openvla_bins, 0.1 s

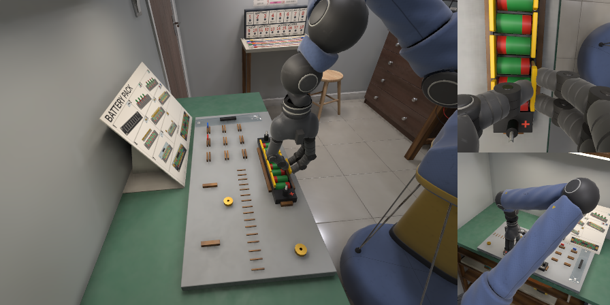R 169 31 606, 11 69 71, 99 -13 -3, 0, tips 0 -11 175, 15 10 178, -15 10 177. Base. Camera 1332, -5 -77 -64

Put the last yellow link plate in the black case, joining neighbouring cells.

128 129 130 128 128 128 0 128 128 128 128 128 128 128 128 128 128 128 128
